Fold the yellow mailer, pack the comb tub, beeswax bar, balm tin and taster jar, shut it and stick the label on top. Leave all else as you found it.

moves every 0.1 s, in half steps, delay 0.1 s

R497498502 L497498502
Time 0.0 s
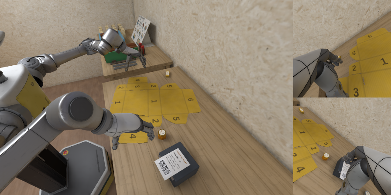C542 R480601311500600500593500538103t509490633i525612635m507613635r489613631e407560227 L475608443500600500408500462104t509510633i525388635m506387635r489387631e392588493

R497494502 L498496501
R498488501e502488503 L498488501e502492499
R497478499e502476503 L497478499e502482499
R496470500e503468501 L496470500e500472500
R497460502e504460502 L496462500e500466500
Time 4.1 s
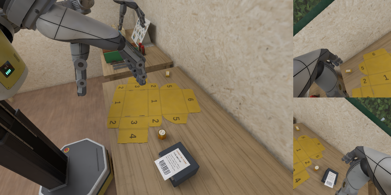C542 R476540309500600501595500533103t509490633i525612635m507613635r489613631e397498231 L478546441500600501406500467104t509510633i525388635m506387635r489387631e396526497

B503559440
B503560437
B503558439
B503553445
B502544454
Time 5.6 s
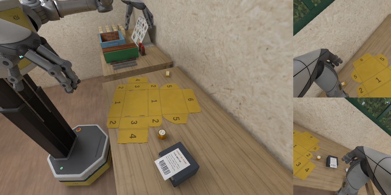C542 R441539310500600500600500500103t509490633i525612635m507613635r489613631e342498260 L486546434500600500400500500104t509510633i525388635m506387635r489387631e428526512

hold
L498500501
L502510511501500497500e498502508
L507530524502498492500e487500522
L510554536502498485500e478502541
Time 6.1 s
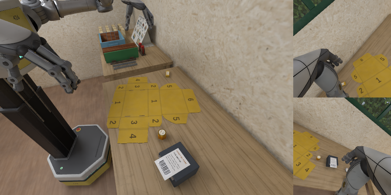C542 R441540310500600500600500500103t509490633i525612635m507613635r489613631e341498260 L487548435501600501400501500104t509510633i525388635m506387635r489387631e427526514

L509580550503500482500e467502557
L499602561504504484500e458502567
L480620568503510486500e447500576
L456630571502514492500e441498577
L433630571498518501500e435498574
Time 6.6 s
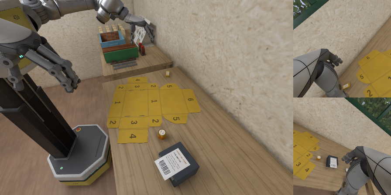C542 R441539310500600500600500500103t509490633i525612635m507613635r489613631e341498260 L488570448515599504401515503104t509510633i525388635m506387635r489387631e417526529

L417618564495518508500e436494564
L414600554495514510500e444496550
L427572537495510510500e460492534
R498498501 L451544523496508509500e475494517
L477518509
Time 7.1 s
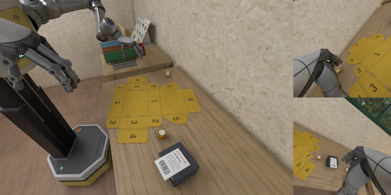C542 R441539310500600500600500500103t509490633i525612635m507613635r489613631e342498260 L467601464510599499402510517104t509510633i525388635m506387635r489387631e400524545

hold
hold
hold
hold
hold
L497496502
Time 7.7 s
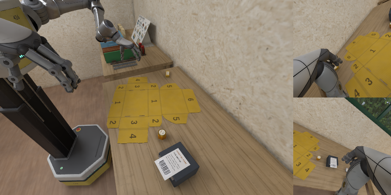C542 R441539310500600500600500500103t509490633i525612635m507613635r489613631e342498260 L465602464509600499402509518104t509510633i525388635m506387635r489387631e400524545

hold
hold
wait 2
R499498498
R501498497501500497500
R503500493501500495500
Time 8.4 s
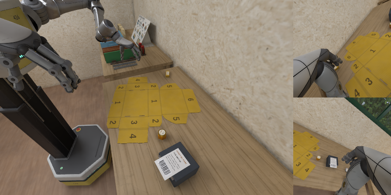C542 R442539310500600500600500500103t509490633i525612635m507613635r489613631e342498260 L465602464509600499402509518104t509510633i525388635m506387635r489387631e400524546

R506500487500500493500
R510500482501500490500
R512504481503500489500e494518494
R514506477503498489500e493524492
R518506475503498486500e492528491
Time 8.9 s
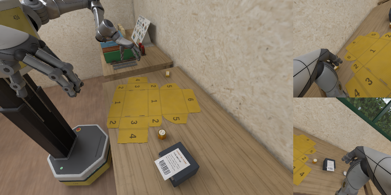C542 R445540306508600502600492500103t509490633i525612635m507613635r489613631e339501259 L465602464509600499402509518104t509510633i525388635m506387635r489387631e400524546

R519510477504496484500e493530492
R520514479503496482500e492536491
R524518481503494482500e497540490
R527522486505492481500e502544492
R528526492505490481500e504552491
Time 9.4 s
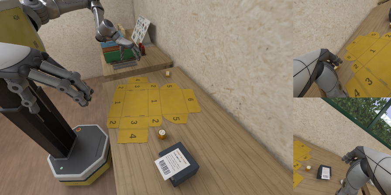C542 R454545300524597507597475505103t509490633i525612635m507613635r489613631e337513256 L465602464509600499402509518104t509510633i525388635m506387635r489387631e400524546

R530532503504488479500e509556492
R533536515504484479500e517558494
R535538531504480479500e525564495 L497498502
R538536547503476475500e536566497
R547524567503470466500e546574503
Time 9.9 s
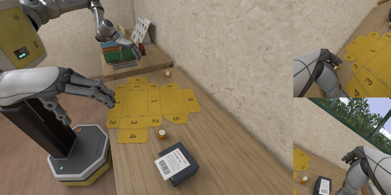C542 R463554304539591514589459518103t509490633i525612635m507613635r489613631e340526254 L465602464509600499402509518104t509510633i525388635m506387635r489387631e400524546

R554492591504460449500e554586508
R552464614505450434500e566594516
R539468635505444434500e581594526
R531506642508448455500
R532546635510458485500
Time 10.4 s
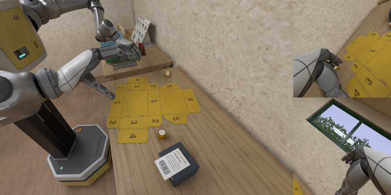C542 R478551334566563540545423546103t509490633i525612635m507613635r489613631e356548258 L465602464509600499402509518104t509510633i525388635m506387635r489387631e399524546

R535568628508466505500e607532543
R529576627504470514500e609520549
R518580631499470517500e608504552
R506578631492468519500e606492556
R498576625487468517500
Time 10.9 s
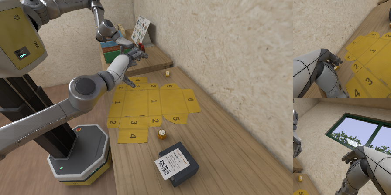C542 R485571371546565560534425556103t509490633i525612635m507613635r489613631e384557270 L465602464509600499402509518104t509510633i525388635m506387635r489387631e399524546

R490576616480470514500
R485572603478470513500
R481570586474472511500e586454565
R480568568470474509500e576452564
R482564548467476508500e569446564
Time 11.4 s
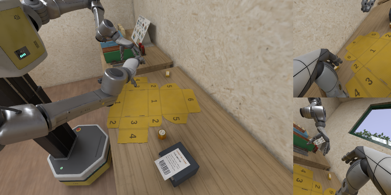C542 R480593400521581554523442578103t509490633i525612635m506613635r489613631e409549286 L465602465509600499402509518104t509510633i525388635m506387635r489387631e399524546

R485558530466478506500e560444562
R489552516465480504500
R495546503466484502500
R500536493468488501500
R502528485471488499500
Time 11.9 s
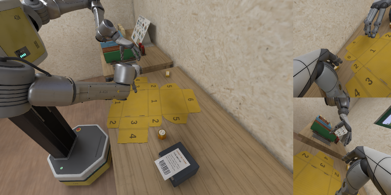C542 R477609404510595529509470595103t509490633i525612635m506613635r489613631e424534302 L465602465509600499402509518104t509510633i525388635m506387635r489387631e399524546

R505522481473490498500
R507516480476494498500
R508510479480496498500
R508506481485496498500
R505502485487496498500
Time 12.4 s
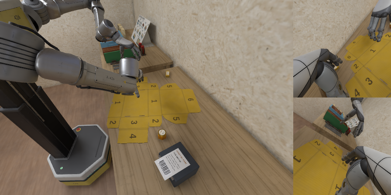C542 R480614398510599508502492600103t509490633i525612635m506613635r489613631e430523311 L465602465509600499402509518104t509510633i525388635m506387635r489387631e399524546

R501500490
R500498496497500499500
hold
hold
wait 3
R495496499
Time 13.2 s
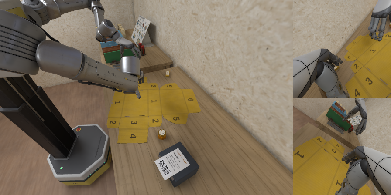C542 R481615397511599504500496600103t509490633i525612635m506613635r489613631e431519314 L465602465509600499402509518104t509510633i525388635m506387635r489387631e399524546

hold
hold
hold
Li499500500m500503500
Li497500500m499521497r499514501
Li494500500m499551481r498542493
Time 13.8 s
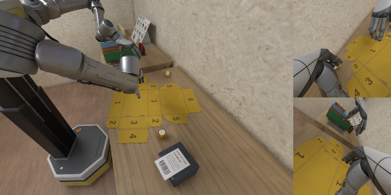C542 R480615397511599504500496600103t509490633i525612635m506613635r489613631e430519314 L465602465509600499402509518104t509510633i524387635m506390635r489388631e399524546

Li493500500m500557455r500564464
Lm501537452r501549446
Lm501512469r502522456
hold
Lm500500497r501501493
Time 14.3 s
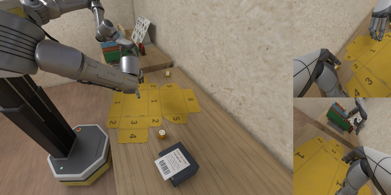C542 R480615397511599504500496600103t509490633i525612635m506613635r489613631e430519314 L465602465509600499402509518073t509510633i517389635m506453582r489457578e399524546

R497500499 Lt500497500i499501500r500499495
R497526499 L483514475503496498500t501494501i500504501
R498562497 L462536444507492496500t501492500i500507500
R498586497 L451552422510488494500t502491500i500507499e568570438
R498590497500500500500 L452554417512488493500t502490500i500507499
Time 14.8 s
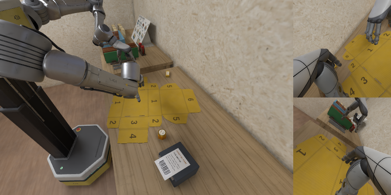C542 R480626397510599503500496600103t509490633i525612635m506613635r489613631e431529315 L459609455511599503401511513059t510501634i516399636m506452581r489456572e408533539

R498586497 L451552418512488493500t502490498i500507499
R496580498 L444552422510488494500t502490494i500508496
R496566500 L441552426510490494500t503490492i500510493e549584398
R496548500 L443552425512490493500t503490491i500510490e541582389
R497532499 L445554423512488493500t502490494i500509492e529586385
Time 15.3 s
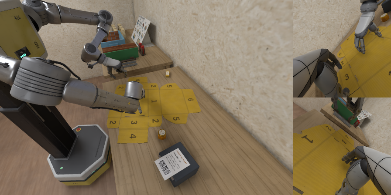C542 R480645397510599503500496600103t509490633i525612635m506613635r489613631e431544318 L447622436516598514401516504036t513485627i516413629m506452581r489456572e420552519

R497520499 L448556424513488495500t501494498i500503499e515586386
R497512499 L454564434511490496500t500495501i501506500m500501498r500500498e501580397
R497510499 L462576448509492495500t499506502i500501499m500501499r500501500e487572417
R498512501 L476578468t500503499i500501498e483556448
L490572487t500500498i500501499m500500501r500500501e483538475
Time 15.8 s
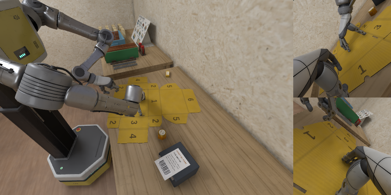C542 R480649396511599504500496600103t509489633i525612635m507613635r489613631e430549319 L435640419519595525402521497027t514480624i517421624m506453580r489457571e422575490

L499546498e489520493
L501518502t501496500e496506500
R497512499t500502501 Lt500493499i501507498m500500499r500500499e501498502
Lt500499500i500501500m501500500
Lt500501500i500498501r501500500
